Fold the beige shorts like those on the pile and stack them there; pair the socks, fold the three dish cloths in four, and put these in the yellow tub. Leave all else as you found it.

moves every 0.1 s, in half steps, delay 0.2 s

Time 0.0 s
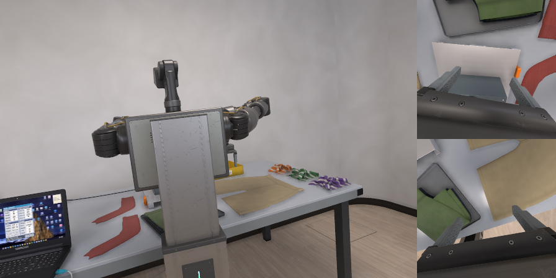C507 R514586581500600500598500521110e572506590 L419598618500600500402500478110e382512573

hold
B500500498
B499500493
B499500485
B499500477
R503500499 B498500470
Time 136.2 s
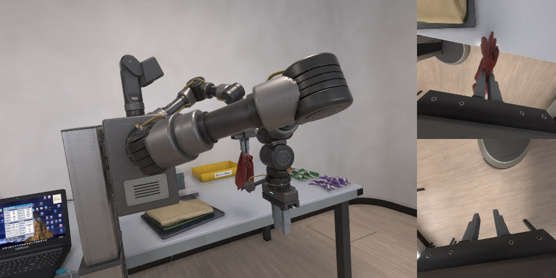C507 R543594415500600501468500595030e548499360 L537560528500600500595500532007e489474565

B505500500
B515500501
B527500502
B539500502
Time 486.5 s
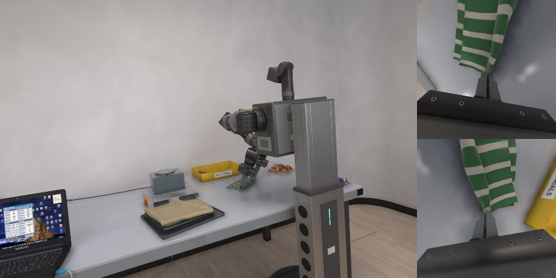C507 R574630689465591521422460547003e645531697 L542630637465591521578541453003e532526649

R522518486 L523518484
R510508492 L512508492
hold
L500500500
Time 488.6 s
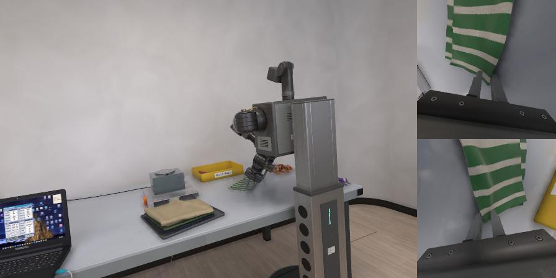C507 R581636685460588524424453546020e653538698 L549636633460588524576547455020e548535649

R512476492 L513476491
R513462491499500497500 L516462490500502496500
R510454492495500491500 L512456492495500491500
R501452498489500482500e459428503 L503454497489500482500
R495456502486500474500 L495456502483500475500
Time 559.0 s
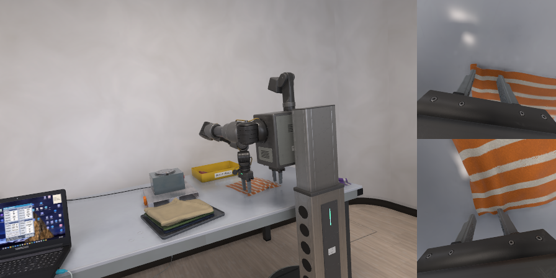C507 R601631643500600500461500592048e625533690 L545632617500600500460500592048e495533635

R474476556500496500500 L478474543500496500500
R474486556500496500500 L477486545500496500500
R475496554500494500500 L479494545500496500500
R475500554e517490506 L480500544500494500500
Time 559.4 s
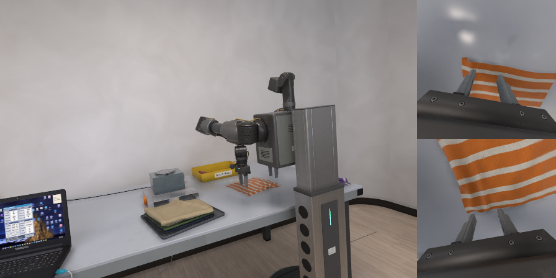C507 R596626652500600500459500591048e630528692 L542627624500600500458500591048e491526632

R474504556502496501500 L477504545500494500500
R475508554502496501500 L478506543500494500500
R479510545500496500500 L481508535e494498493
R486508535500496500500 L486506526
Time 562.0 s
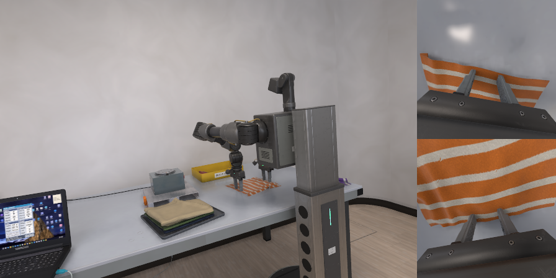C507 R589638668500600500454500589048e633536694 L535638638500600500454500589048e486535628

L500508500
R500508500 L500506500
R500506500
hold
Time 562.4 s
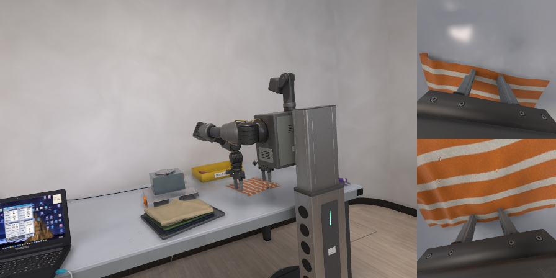C507 R589638668500600500453500588048e633537694 L535638638500600500454500589048e486535628

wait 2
R500506500500500500490 L500506500500498500490
R500504500500500500490 L500506500500498500490
R500506500500500500490 L500506500500500500490
R500506500500500500490 L500506500500500500490
R500506500500500500490 L500506500500500500490
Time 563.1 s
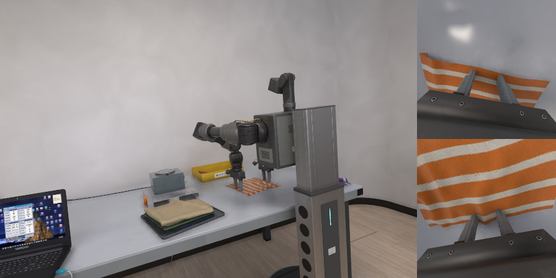C507 R589638668500600500453500588039e633537694 L535638638500600500453500588046e486535628

R500504500500500500490 L500506500500500500490
L500506500500500500490
R502506501500500500490 L498506499500500500490
R502506501500500500490 L498506499500500500491
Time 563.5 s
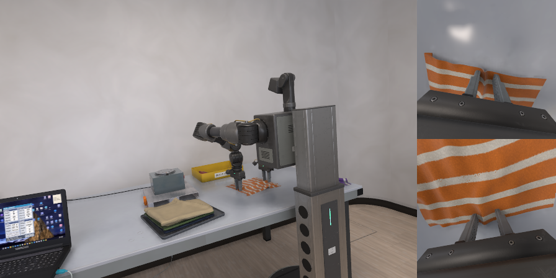C507 R589638668500600500453500588035e633537694 L535638638500600500453500588029e486535628

R502506501500500500490 L498506499500500500491
R500506500500500500491 L499506502498500499491
R500506500500500500492 L499506502498500499495
R500506500500500500494 L499506502500500500495
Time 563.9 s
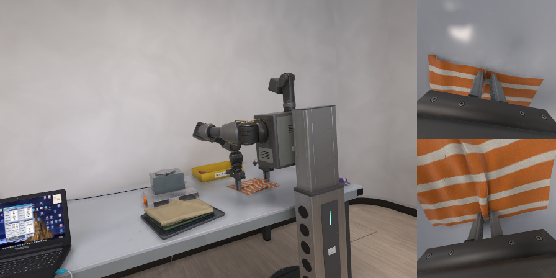C507 R589638668500600500453500588015e634537694 L535638638500600500453500588010e485535628

R500506500500500500495 L498506499
hold
hold
hold
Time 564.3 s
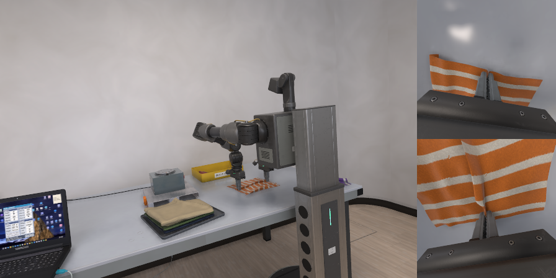C507 R589638668499600500453499588004e634537694 L535638638500600500453500588003e485535628

hold
hold
hold
hold
hold
hold
hold
hold
hold
L498508499
hold
L498506499
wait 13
L498508499
hold
L498506499
hold
hold
hold
hold
hold
hold
hold
hold
hold
hold
L498508499
hold
L498506499
hold
hold
R502490501 L498492499
R502474501498500499500 L498476499
R499454502498498499500 L499454502500498500500
R500440500 L500440500500496500500
R503432499501498498500 L500432500
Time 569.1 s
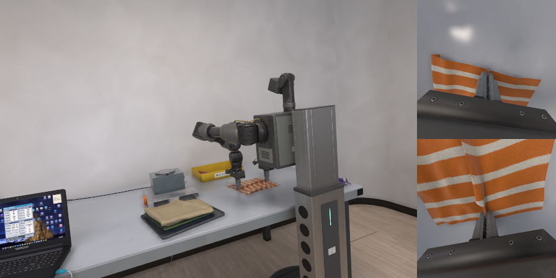C507 R589636668500600500453500588003e634535694 L535637638500600500453500588003e485533628

R501432498 L500432500
R500434500e507442494 L500434500e501438489
R499434502e508440493 L498436499
R498438504500498500500 L499438502500498500500
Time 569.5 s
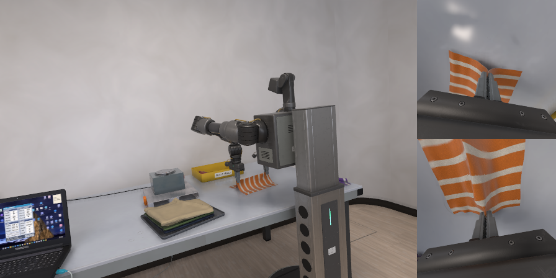C507 R589623668500600500452500588003e636525694 L535624638500600500452500588003e484523626

R494440508500496500500 L497440503500496500500
R485446522502494501500 L491444514501494503500
R477448536502492501500 L485448524501492503500
R471458548504492502500 L481458531504490502500
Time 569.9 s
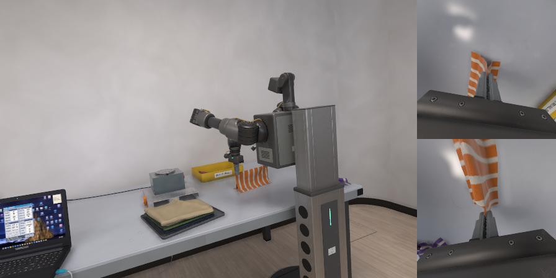C507 R589611669500600500451500587003e638514692 L535611638500600501451499587003e484511622

R467466553504492502500 L477466531504490502500
R465478552504490502500 L477478531503490503500
R465486552503488503500 L478486534503490503500
R464492554503488503500 L480492535504490502500e502488496
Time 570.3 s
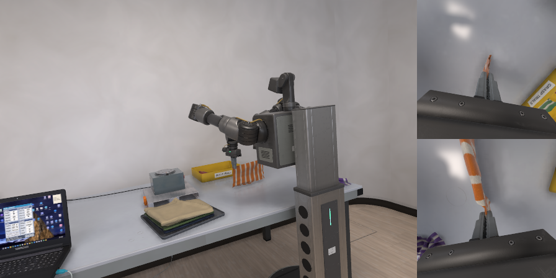C507 R583602677499600502446498584003e638508690 L531602643499600503445497584003e483505619

R463494556504488502500 L477492536504488502500e502490496
R460494557505488503500 L477492536503488503500e502496501
R460494557505488504500 L476494537503488503500e501502503
R460496557503490503500 L478498538504490502500e503502503
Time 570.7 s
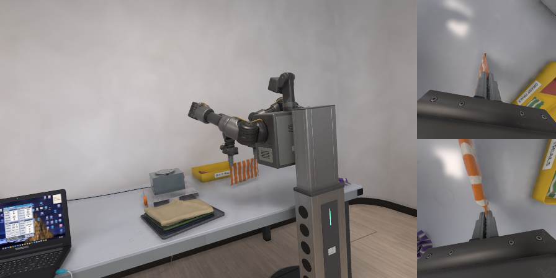C507 R576599688497600504439496579003e634508689 L526599650497600504439495579003e483502618

R462498557503490503500 L478500538504488502500
R461500555505488503500 L479500536503488503500
R461502555505488503500 L477500536503488503500
R461502555505488504500 L479502536505490504500
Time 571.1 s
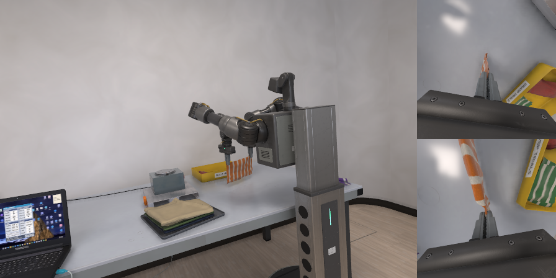C507 R568599699495600505434493574003e629509687 L522599658495600506433492574003e483503618

R462502553503488503500e459512483 L479502536505488504500
R462504553503488503500e455512479 L479504536503488503500
R462506553503490503500 L479504536503488503500
R469506543503492503500 L484504530503492503500
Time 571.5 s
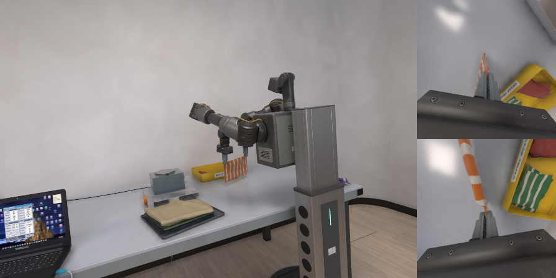C507 R560599710492599507428490568003e621511684 L517599665492599507428489568003e485504620

R477504531504494502500 L488502521504494502500
L496502509502496501500
R496500505 L499500502
hold
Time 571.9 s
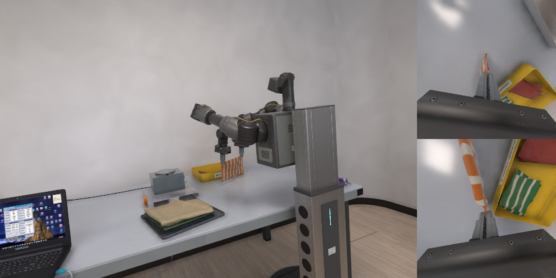C507 R553600719490599508424488563003e612515680 L514600671490599508424487563003e486505622

hold
hold
hold
hold
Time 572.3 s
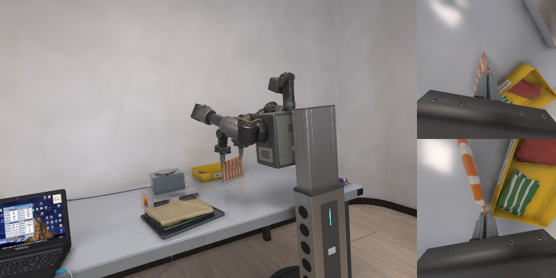C507 R553600720490599508423487563003e611516680 L514600672489599509423486563003e486506622

hold
hold
hold
hold
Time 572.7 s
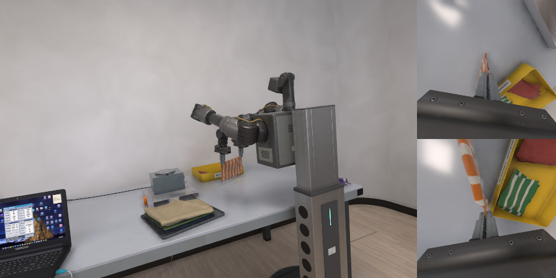C507 R553600720490599508424487563003e611516680 L514600672489599509423486563003e486506622

hold
hold
hold
hold
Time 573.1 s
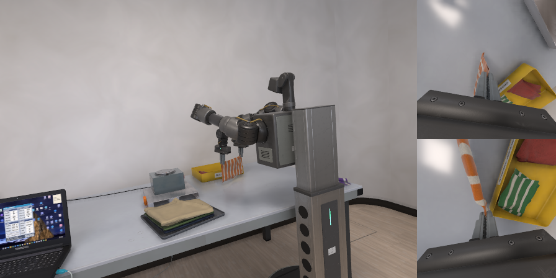C507 R553600720490599508424487563003e611516680 L514600672489599509423486563003e486506622

hold
hold
hold
hold
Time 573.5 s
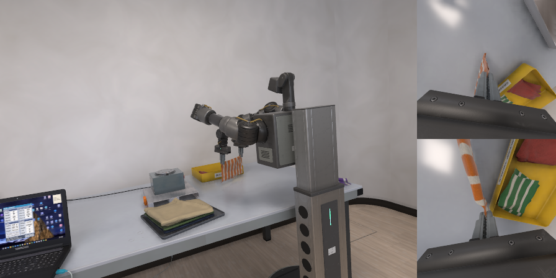C507 R553600720490599508424487563003e611516680 L514600672489599509423486563003e486506622

hold
hold
hold
hold
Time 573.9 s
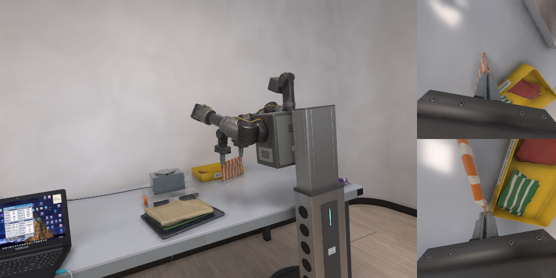C507 R553600720490599508424487563003e611516680 L514600672489599509423486563003e486506622

R503500499 L501502498
R507508494501500503500 L507508494
R514516489 L514518489502500501500
R522528481503498503500 L524528482503500503500
